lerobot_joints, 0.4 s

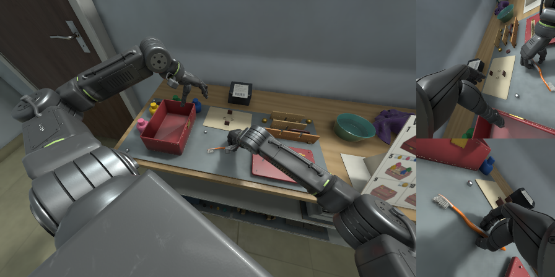R joints 63 0 -87 83 40 -58 39, 467 194 785, 2 3 -100, 64 77 3, 24, tips 12 21 105, 20 57 105, 5 58 105, -8 34 56, -18 33 50. L joints -11 80 24 120 83 -69 7, 441 370 958, 0 0 -100, -94 34 0, 81, tips 13 10 103, 18 -89 104, 3 -90 105, -11 -90 102, -24 -88 86. Torso joints 648. Base. Head 38 52. Camera 112 49 1311, 48 38 -79, 62 -79 0
{"right_j1.pos": 63.4, "right_j2.pos": -0.1, "right_j3.pos": -86.5, "right_j4.pos": 83.2, "right_j5.pos": 39.7, "right_j6.pos": -57.8, "right_j7.pos": 39.0, "right_grip.pos": 30, "right_thumb_x.pos": 12.1, "right_thumb_y.pos": 21.1, "right_thumb_z.pos": 104.6, "right_index_x.pos": 19.9, "right_index_y.pos": 57.2, "right_index_z.pos": 105.1, "right_middle_x.pos": 5.4, "right_middle_y.pos": 57.8, "right_middle_z.pos": 105.0, "right_ring_x.pos": -8.0, "right_ring_y.pos": 34.0, "right_ring_z.pos": 55.9, "right_little_x.pos": -18.1, "right_little_y.pos": 32.9, "right_little_z.pos": 49.7, "left_j1.pos": -11.3, "left_j2.pos": 79.9, "left_j3.pos": 23.5, "left_j4.pos": 120.3, "left_j5.pos": 82.7, "left_j6.pos": -68.5, "left_j7.pos": 6.9, "left_grip.pos": 100, "left_thumb_x.pos": 12.7, "left_thumb_y.pos": 10.4, "left_thumb_z.pos": 103.3, "left_index_x.pos": 17.7, "left_index_y.pos": -89.1, "left_index_z.pos": 104.2, "left_middle_x.pos": 3.4, "left_middle_y.pos": -89.5, "left_middle_z.pos": 105.2, "left_ring_x.pos": -10.5, "left_ring_y.pos": -90.1, "left_ring_z.pos": 102.1, "left_little_x.pos": -23.6, "left_little_y.pos": -87.9, "left_little_z.pos": 85.7, "t1.pos": 647.6, "forward.pos": 0.0, "left.pos": 0.0, "turn_left.pos": 0.0, "pan.pos": 38.0, "tilt.pos": 51.9}

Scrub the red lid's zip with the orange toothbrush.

{"right_j1.pos": 63.4, "right_j2.pos": -0.1, "right_j3.pos": -86.5, "right_j4.pos": 83.2, "right_j5.pos": 39.7, "right_j6.pos": -57.8, "right_j7.pos": 39.0, "right_grip.pos": 18, "right_thumb_x.pos": 13.1, "right_thumb_y.pos": 27.2, "right_thumb_z.pos": 104.6, "right_index_x.pos": 19.9, "right_index_y.pos": 53.2, "right_index_z.pos": 105.1, "right_middle_x.pos": 5.4, "right_middle_y.pos": 53.8, "right_middle_z.pos": 105.0, "right_ring_x.pos": -8.0, "right_ring_y.pos": 34.0, "right_ring_z.pos": 56.0, "right_little_x.pos": -18.0, "right_little_y.pos": 32.9, "right_little_z.pos": 49.6, "left_j1.pos": -11.3, "left_j2.pos": 80.0, "left_j3.pos": 23.5, "left_j4.pos": 120.2, "left_j5.pos": 82.7, "left_j6.pos": -68.5, "left_j7.pos": 6.9, "left_grip.pos": 100, "left_thumb_x.pos": 12.7, "left_thumb_y.pos": 10.4, "left_thumb_z.pos": 103.3, "left_index_x.pos": 17.7, "left_index_y.pos": -89.1, "left_index_z.pos": 104.2, "left_middle_x.pos": 3.4, "left_middle_y.pos": -89.5, "left_middle_z.pos": 105.2, "left_ring_x.pos": -10.5, "left_ring_y.pos": -90.1, "left_ring_z.pos": 102.1, "left_little_x.pos": -23.6, "left_little_y.pos": -87.9, "left_little_z.pos": 85.7, "t1.pos": 647.5, "forward.pos": -0.1, "left.pos": 0.1, "turn_left.pos": 0.0, "pan.pos": 38.0, "tilt.pos": 51.9}
